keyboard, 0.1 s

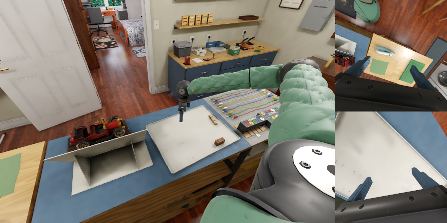R 99 676 737, 0 100 0, 17 0 98, 110. L -767 133 -104, 0 100 0, -83 0 -56, 110. Base. Head -34 41. Camera 789, 0 66 75, 100 0 0

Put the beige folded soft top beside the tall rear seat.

R> d27 f5 w6 q3
